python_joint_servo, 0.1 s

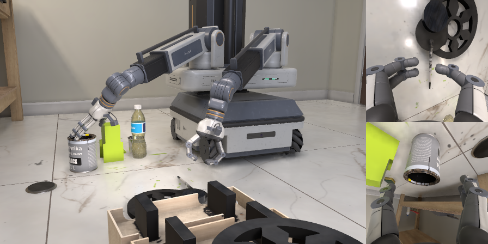R joints 60 71 98 -45 -72 -1, 165 -693 175, -54 -41 -73, 69 -72 -12, 126, tips 0 -75 146, 12 74 147, -12 74 147. L joints -47 73 226 12 -55 122, 497 -364 106, 9 -34 -94, -19 -93 32, 29, tips 0 24 129, 12 -23 130, -12 -23 130. Torso joints 12. Camera 1467 -764 454, -93 32 -20, 33 94 0
right.servo_j([1.042, 1.244, 0.098, -0.789, -1.257, -0.021])
right.gripper.move(0.126)
right.move_thumb(0.000, -0.075, 0.146)
right.move_index(0.012, 0.074, 0.147)
right.move_middle(-0.012, 0.074, 0.147)
left.servo_j([-0.816, 1.279, 0.226, 0.202, -0.966, 2.124])
left.gripper.move(0.029)
left.move_thumb(0.000, 0.024, 0.129)
left.move_index(0.012, -0.023, 0.130)
left.move_middle(-0.012, -0.023, 0.130)
torso.move(0.012)

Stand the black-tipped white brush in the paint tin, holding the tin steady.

right.servo_j([1.039, 1.207, 0.104, -0.857, -1.272, 0.161])
left.servo_j([-0.824, 1.248, 0.233, 0.238, -0.904, 2.136])
left.move_thumb(0.000, 0.024, 0.130)
left.move_index(0.012, -0.022, 0.130)
left.move_middle(-0.012, -0.022, 0.130)
